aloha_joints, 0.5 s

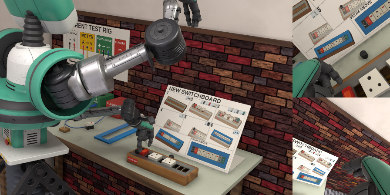R joints 122 37 -70 86 -97 105 -133, 475 -148 607, 0 0 -100, 100 0 0, 96, tips 15 -12 123, 21 106 124, 4 106 125, -13 107 122, -28 104 102. L joints 29 7 -51 95 -10 -91 66, 478 -3 74, 2 0 -100, -96 -29 -2, 32, tips 15 -14 124, 15 -79 125, 7 -44 74, -10 -40 65, -21 -39 59. Torso joints 352. Base. Camera -392 -1102 744, 59 75 -31, 80 -60 6
[0.504, 0.125, -0.893, 1.653, -0.172, -1.586, 1.149, 0.33, 0.015, -0.014, 0.124, 0.015, -0.079, 0.125, 0.007, -0.044, 0.074, -0.010, -0.040, 0.065, -0.021, -0.039, 0.059, 2.138, 0.644, -1.226, 1.493, -1.686, 1.838, -2.323, 1.00, 0.015, -0.012, 0.123, 0.021, 0.106, 0.124, 0.004, 0.106, 0.125, -0.013, 0.107, 0.122, -0.028, 0.104, 0.102, 0.352, 0.000, 0.000, 0.000]

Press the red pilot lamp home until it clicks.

[0.509, 0.113, -0.890, 1.638, -0.161, -1.599, 1.138, 0.13, 0.015, -0.028, 0.124, 0.015, -0.064, 0.125, 0.007, -0.043, 0.073, -0.010, -0.041, 0.066, -0.021, -0.039, 0.059, 2.138, 0.644, -1.226, 1.493, -1.686, 1.838, -2.323, 1.00, 0.015, -0.012, 0.123, 0.021, 0.106, 0.124, 0.004, 0.106, 0.125, -0.013, 0.107, 0.122, -0.028, 0.104, 0.102, 0.352, 0.000, 0.000, 0.000]
